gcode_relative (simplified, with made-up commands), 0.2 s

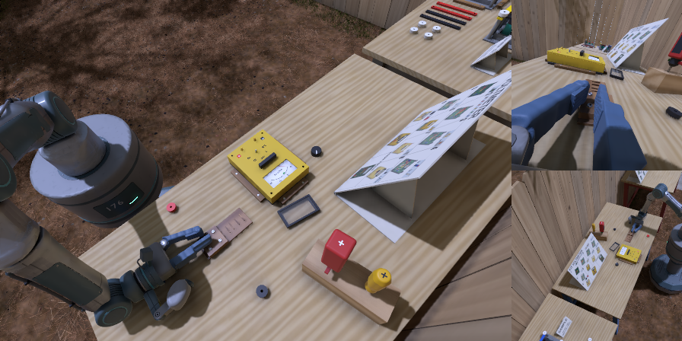R 522 162 36, 2 99 -11, 100 -3 -6, 14. Base. Camera 837 185 697, -49 25 -84, 62 78 -13

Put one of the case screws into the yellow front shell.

G91 G1 X-0.8 Y0.1 Z-5.5
